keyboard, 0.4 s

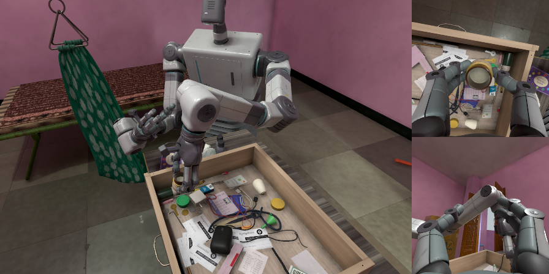R -139 362 642, 63 -72 -28, -51 -11 -85, 60, tips 0 -39 145, 12 38 146, -12 38 146. L -85 492 473, -28 95 -10, -48 -4 88, 34, tips 0 26 145, 12 -23 146, -12 -26 147. Camera 673, -2 58 81, 100 3 0

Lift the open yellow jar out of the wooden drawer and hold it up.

R> d22 r13 s18 j1 L> d23 r100 w46 i11 q13 j14 x15
